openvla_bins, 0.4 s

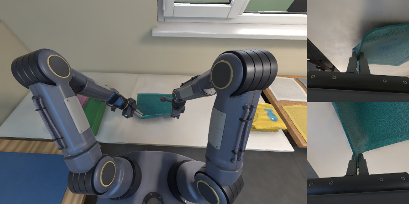R 131 86 749, -1 55 84, 25 -81 53, 3. L -84 83 747, 60 51 62, 10 -82 57, 4. Base. Head 3 55. Camera 728, 0 -57 -82

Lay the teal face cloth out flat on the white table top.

127 159 132 131 129 131 0 127 161 131 128 130 127 0 128 128 128 128 128
